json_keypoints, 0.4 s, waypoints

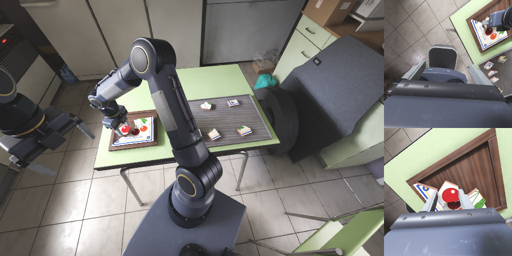R 516 -266 54, -1 0 -100, 25 -97 0, 52. L 373 -58 318, 0 0 -100, 0 -100 0, 110. Base. Head -60 55. Camera 9 -63 686, 28 -49 -82, -87 -49 0
{"right": {"points": [516.2, -266.0, 174.4, 506.5, -231.2, 54.5, 524.7, -300.4, 54.3]}, "left": {"points": [373.3, -58.5, 437.7, 373.2, -123.4, 317.6, 373.2, 6.6, 317.7]}, "base": [0.0, 0.0, 0.000], "head": [-1.053, 0.968]}

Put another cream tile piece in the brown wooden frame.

{"right": {"points": [517.5, -264.5, 173.2, 509.4, -234.7, 53.3, 524.7, -293.7, 53.2]}, "left": {"points": [372.8, -58.5, 437.6, 372.9, -123.4, 317.6, 372.9, 6.6, 317.6]}, "base": [-0.1, -0.1, 0.001], "head": [-1.052, 0.968]}
